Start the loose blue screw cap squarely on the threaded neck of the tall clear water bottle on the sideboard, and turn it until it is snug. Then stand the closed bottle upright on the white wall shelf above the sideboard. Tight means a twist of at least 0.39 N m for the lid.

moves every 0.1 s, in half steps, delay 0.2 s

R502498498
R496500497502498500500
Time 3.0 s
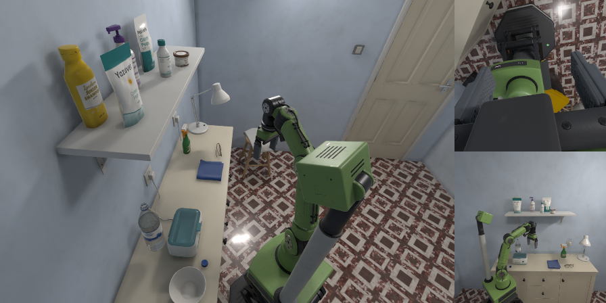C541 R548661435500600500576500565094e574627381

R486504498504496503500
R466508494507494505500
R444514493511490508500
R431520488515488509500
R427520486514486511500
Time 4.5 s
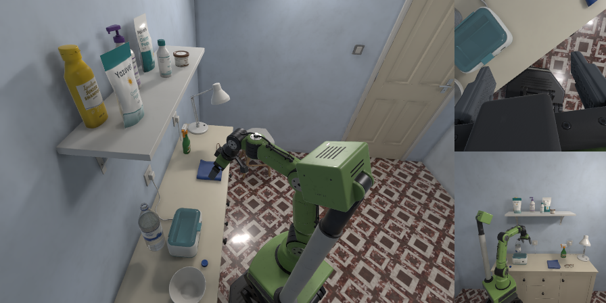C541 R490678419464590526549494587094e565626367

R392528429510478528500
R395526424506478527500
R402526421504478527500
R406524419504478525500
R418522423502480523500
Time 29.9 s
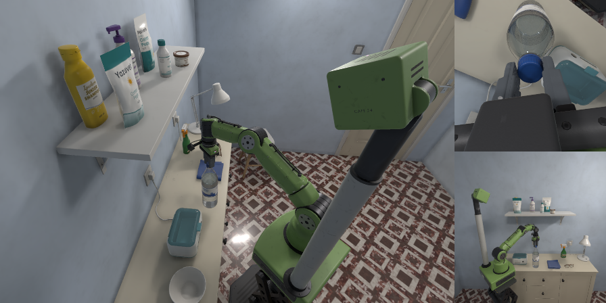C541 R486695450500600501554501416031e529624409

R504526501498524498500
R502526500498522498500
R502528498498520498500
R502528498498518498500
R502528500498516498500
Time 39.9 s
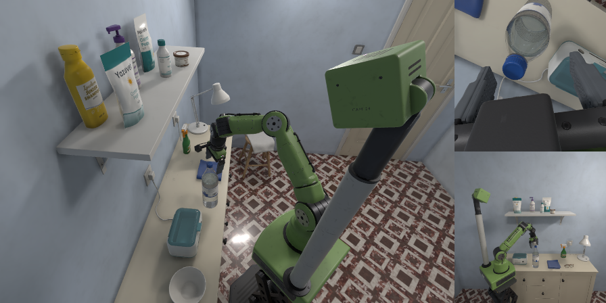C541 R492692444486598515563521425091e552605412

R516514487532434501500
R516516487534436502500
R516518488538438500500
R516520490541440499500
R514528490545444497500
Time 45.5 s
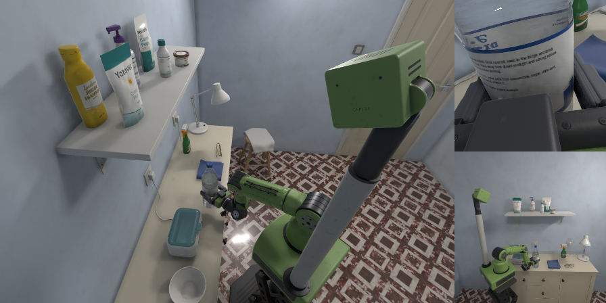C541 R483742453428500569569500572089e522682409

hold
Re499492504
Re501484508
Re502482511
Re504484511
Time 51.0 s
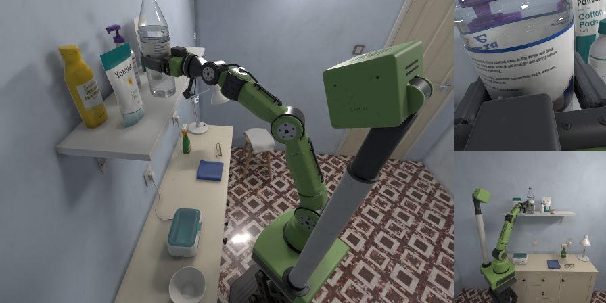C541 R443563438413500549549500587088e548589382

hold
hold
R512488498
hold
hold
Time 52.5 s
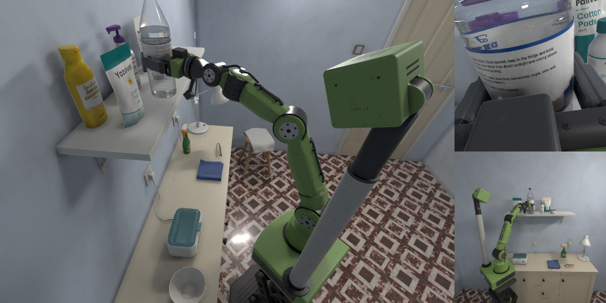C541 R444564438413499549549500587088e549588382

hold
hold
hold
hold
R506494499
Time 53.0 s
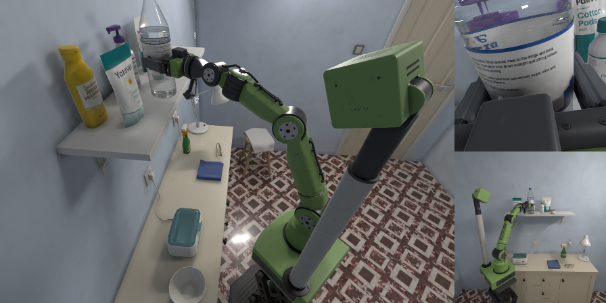C541 R443564438413500549549500587088e549588382

R506496499
hold
hold
R506498499
R506504499500500500510
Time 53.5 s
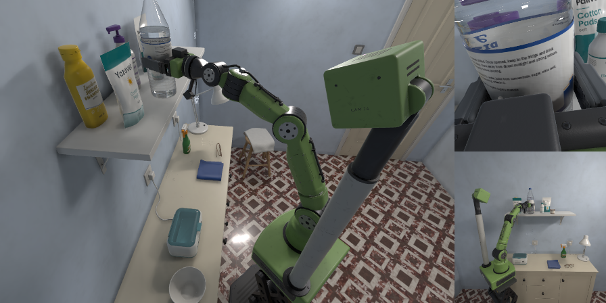C541 R443564438413500549549500587088e549588382

hold
hold
hold
R504502499
R511502496
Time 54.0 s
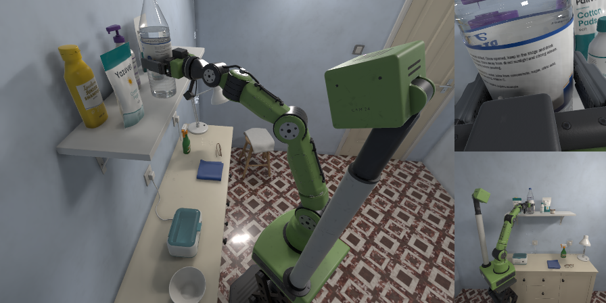C541 R444565438413500549549500587094e550588382

R522498489500502500500
R539496482
R553496472
R569498463
R578498456
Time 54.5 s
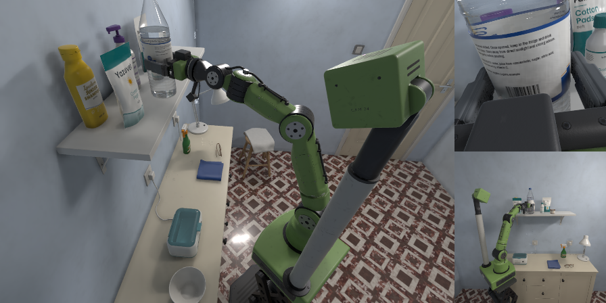C541 R449565435413500550550500587094e558584377

R574498460
R560498467
R542500479
R526500488
R513498496
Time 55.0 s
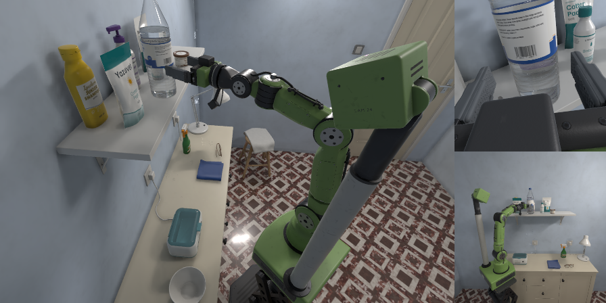C541 R467565425413499550550500587094e574579363

hold
hold
hold
hold
hold
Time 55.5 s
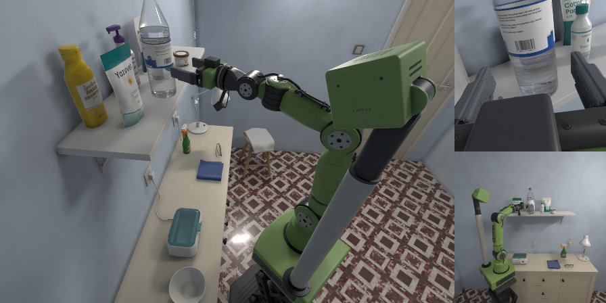C541 R468565424413500550550500587094e575578362

hold
R502498500
hold
hold
hold
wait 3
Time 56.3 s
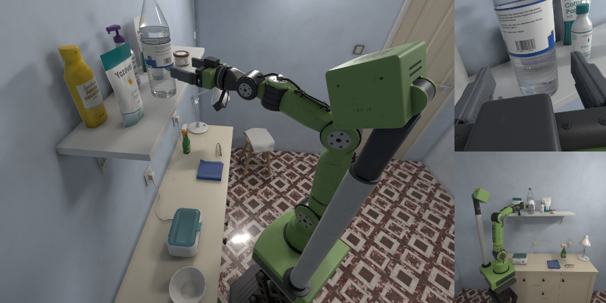C541 R468565424413500550550500587094e575579362

hold
hold
hold
hold
hold
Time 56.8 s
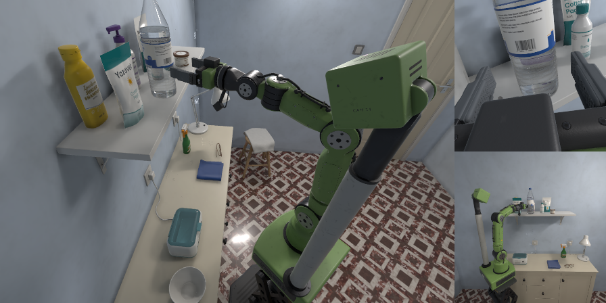C541 R468565424413500550550500587094e575579362

done
